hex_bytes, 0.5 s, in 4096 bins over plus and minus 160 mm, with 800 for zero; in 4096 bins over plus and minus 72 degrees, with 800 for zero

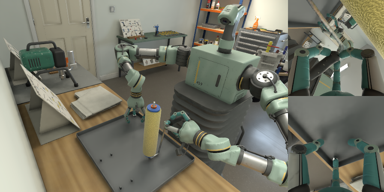R -16 625 821, 0 100 1, -93 0 37, 73, tips 0 -44 147, 38 22 147, -41 22 146. L 137 483 626, -63 12 77, -77 -25 -59, 23, tips 0 17 128, 21 -10 131, -17 -6 130. Base. Camera 654, 3 50 87, 100 -6 0

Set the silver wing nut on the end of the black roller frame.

95E7C480980080080082180080080080080080081F7FC800800800800800800800F1E800800800800800800800800800800800800
